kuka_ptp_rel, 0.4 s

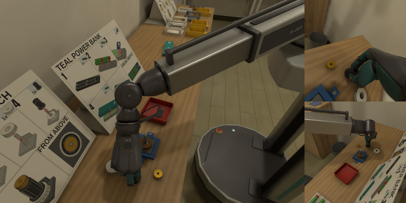R joints -50 78 240 37 -66 -78, 439 636 847, 0 0 -100, -44 90 0, 21, tips 15 28 121, 24 64 123, 6 66 122, -8 29 64, -17 31 57. Torso joints 697. Camera 294 843 1358, 30 -67 -68, -91 -42 1

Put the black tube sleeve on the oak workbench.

PTP_REL {A1 0.07, A2 -0.55, A3 1.4, A4 0.16, A5 0.40, A6 -0.42}
GRIP(6.8)
